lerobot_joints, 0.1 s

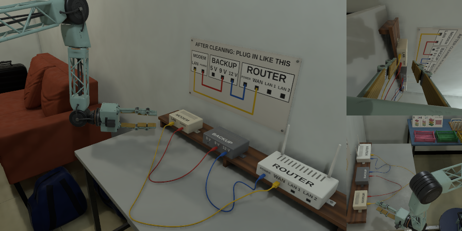R joints -24 78 112 58 -90 -75, 866 55 109, 82 -57 -8, 0 -14 99, 60. Torso joints 248. Base. Camera 246 -870 672, 57 70 -44, 78 -63 1
{"j1.pos": -23.8, "j2.pos": 77.8, "j3.pos": 111.7, "j4.pos": 58.2, "j5.pos": -90.2, "j6.pos": -75.3, "grip.pos": 34, "t1.pos": 248.3, "forward.pos": 0.0, "left.pos": 0.0, "turn_left.pos": 0.0}

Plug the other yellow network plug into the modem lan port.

{"j1.pos": -25.1, "j2.pos": 74.0, "j3.pos": 116.6, "j4.pos": 59.3, "j5.pos": -87.0, "j6.pos": -69.0, "grip.pos": 34, "t1.pos": 248.3, "forward.pos": -0.1, "left.pos": 0.0, "turn_left.pos": 0.0}
